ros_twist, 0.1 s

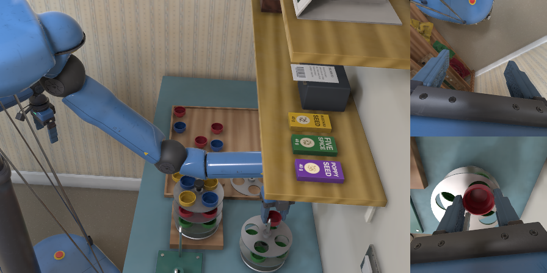R 456 -670 977, 0 0 -100, 85 -53 0, 50. L 181 207 906, 1 0 -100, 0 100 0, 94. Base. Camera -373 -1149 2085, 55 52 -65, 71 -70 5

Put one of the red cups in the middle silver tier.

right_twist: {linear: {x: 0.001, y: 0.001, z: -0.043}, angular: {x: 0.00, y: 0.00, z: 0.00}}
right_gripper: {position: 0.042}
left_twist: {linear: {x: 0.000, y: 0.000, z: 0.000}, angular: {x: 0.00, y: 0.00, z: 0.00}}
left_gripper: {position: 0.094}
cmd_vel: {linear: {x: 0.000, y: 0.000}, angular: {z: 0.00}}
